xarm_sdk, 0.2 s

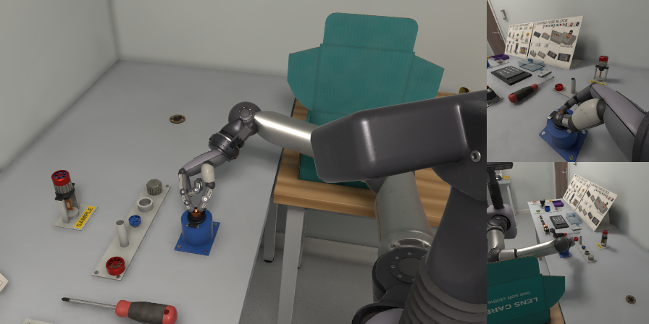R 467 -235 76, -36 68 -64, 89 46 0, 0, tips 13 30 104, 14 46 105, 6 38 54, -8 36 47. Base. Camera 103 297 658, 36 -72 -60, -89 -45 1
arm.set_servo_cartesian([466.6, -234.6, 76.4, -179.6, -49.9, 117.2])
arm.set_gripper_position(0)
arm.move_thumb(13.0, 29.8, 103.5)
arm.move_index(13.6, 46.2, 104.9)
arm.move_middle(5.6, 37.5, 53.5)
arm.move_ring(-8.4, 35.7, 47.1)
base.move(0.0, 0.0, 0.0)

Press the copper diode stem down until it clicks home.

arm.set_servo_cartesian([466.6, -234.7, 79.6, -179.8, -49.9, 117.4])
arm.move_thumb(13.0, 36.8, 101.5)
arm.move_index(15.6, 37.2, 101.9)
arm.move_middle(5.6, 38.3, 53.2)
arm.move_ring(-8.3, 35.8, 46.7)
base.move(-0.1, 0.1, 0.0)
